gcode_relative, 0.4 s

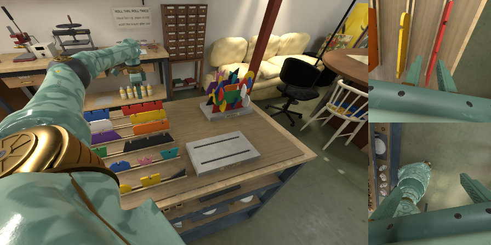R 354 -289 293, 0 0 -100, 0 -100 0, 110. L 403 684 148, -2 -1 -100, 44 90 -1, 28. Base. Head 46 41. Camera 119 61 519, 52 54 -66, 72 -69 0

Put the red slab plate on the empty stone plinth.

T2 G91 G1 X0.7 Y10.5 Z-22.5
